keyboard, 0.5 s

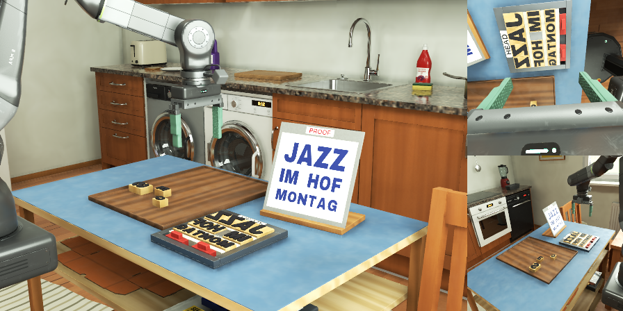R -85 281 1270, 0 100 0, -71 0 -71, 110. Base. Camera 530, 0 25 97, 100 1 0

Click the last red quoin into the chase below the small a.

> d1 r3 w1
